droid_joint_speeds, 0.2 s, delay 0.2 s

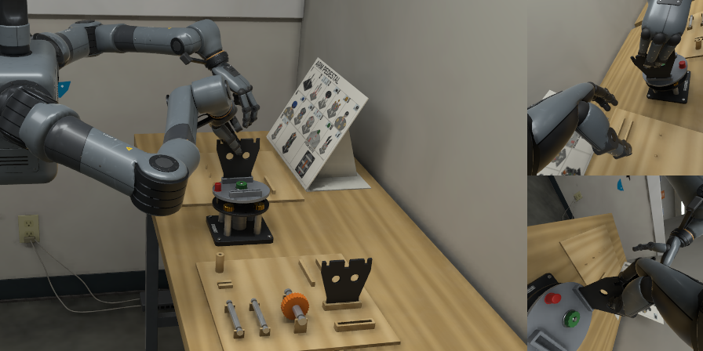R joints 59 53 -55 125 62 -55 -22, 532 32 1057, 54 5 -84, -9 100 0, 0, tips 15 38 123, 24 54 124, 6 54 124, -14 43 57. L joints 44 80 -34 122 84 -63 13, 555 206 1074, 0 0 -100, -78 63 0, 75, tips 17 -1 123, 28 -92 125, 6 -92 124, -13 -40 67. Torso joints 672. Base. Camera 171 -1664 1723, 23 89 -39, 97 -22 6

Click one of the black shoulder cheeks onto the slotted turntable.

[0.05, 0.02, 0.05, 0.03, 0.07, -0.05, 0.02, 1.00, 0.000, 0.000, 0.000, 0.000, 0.000, 0.000, 0.000, 0.000, 0.000, 0.000, 0.000, 0.000, -0.01, 0.02, 0.01, 0.02, 0.00, 0.01, 0.01, 0.21, 0.000, 0.000, 0.000, 0.000, 0.000, 0.000, 0.000, 0.000, 0.000, 0.000, 0.000, 0.000, 0.001, 0.000, 0.000, 0.00]
